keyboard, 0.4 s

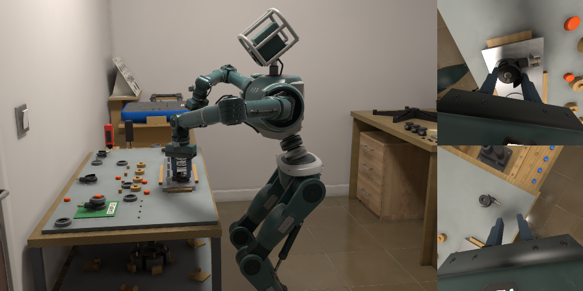R -137 411 2187, -30 91 29, 70 0 72, 30. L -150 521 1656, 0 100 1, -95 -1 32, 47. Base. Camera 585, 0 24 97, 100 2 0

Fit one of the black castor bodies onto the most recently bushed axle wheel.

L> z16
